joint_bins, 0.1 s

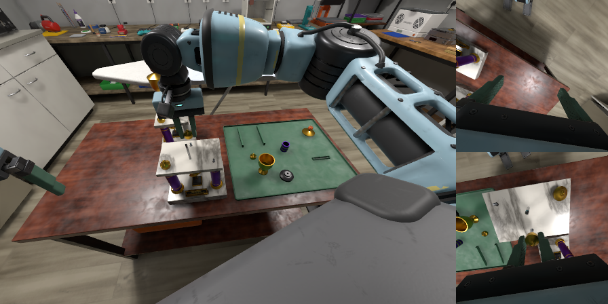R joints 133 20 -94 84 100 -91 78, 556 -73 216, 0 0 -100, 24 97 0, 25. L joints 128 54 -79 111 -81 103 -122, 477 265 246, 0 0 -100, 0 100 0, 110. Torso joints 339. Base. Head -26 49. Camera 206 -34 516, 59 -29 -76, -44 -90 0

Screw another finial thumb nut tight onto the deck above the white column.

126 128 127 129 126 130 129 45 128 128 128 128 128 128 128 255 128 128 128 128 128 128
